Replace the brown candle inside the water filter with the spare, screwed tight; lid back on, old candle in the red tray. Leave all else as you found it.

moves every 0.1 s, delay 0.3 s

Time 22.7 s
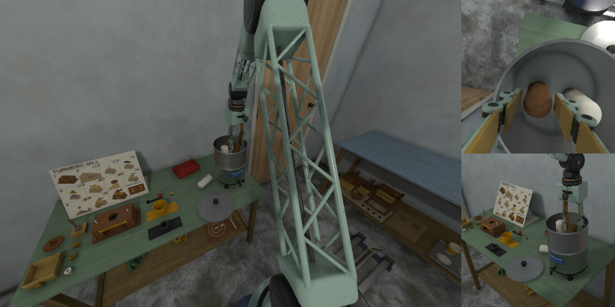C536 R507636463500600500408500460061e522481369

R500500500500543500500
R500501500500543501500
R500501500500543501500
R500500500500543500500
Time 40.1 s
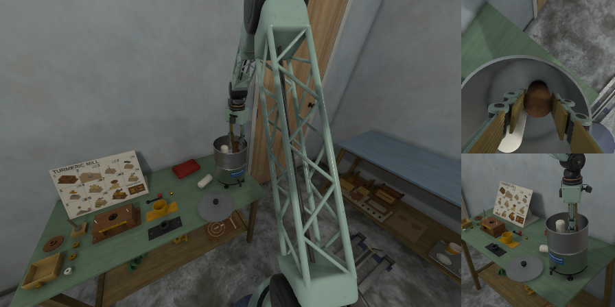C536 R507635463500600500593500462048e522481369

hold
R500498500500498500500
hold
hold
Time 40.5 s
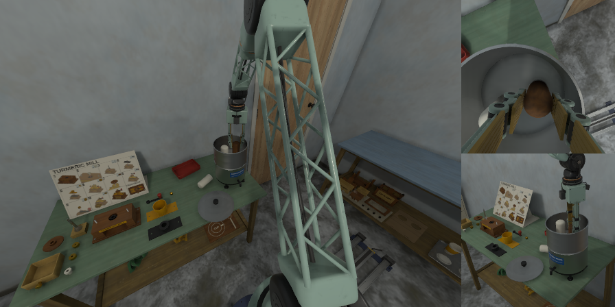C536 R507635463500600500600500495048e522481369

R500500500
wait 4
R500500500500500500513
hold
hold
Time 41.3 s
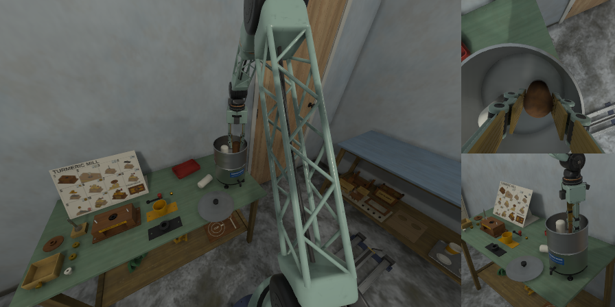C536 R507635463500600500600500495048e522481369

hold
R500499500500504500500
R500498500500513500500
R500498500500524500500
